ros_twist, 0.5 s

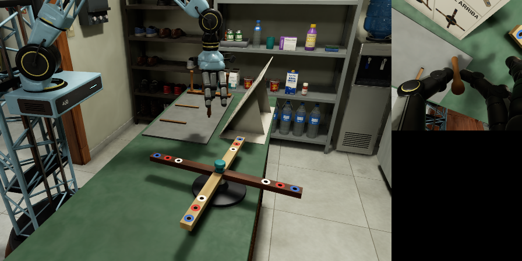R 704 119 187, 1 -4 -100, 41 -91 4, 8, tips 0 -17 175, 30 95 176, 0 14 177, -30 95 176. Base. Camera 883 -958 574, -19 87 -45, 98 21 0

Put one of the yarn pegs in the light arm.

twist: {linear: {x: 0.025, y: -0.245, z: 0.010}, angular: {x: 0.00, y: 0.00, z: 0.00}}
gripper: {position: 0.000}
thumb: {thumb_x: 0.000, thumb_y: 0.000, thumb_z: 0.000}
index: {index_x: 0.000, index_y: 0.000, index_z: 0.000}
middle: {middle_x: 0.000, middle_y: 0.000, middle_z: 0.000}
ring: {ring_x: 0.000, ring_y: 0.000, ring_z: 0.000}
cmd_vel: {linear: {x: 0.000, y: 0.000}, angular: {z: 0.000}}
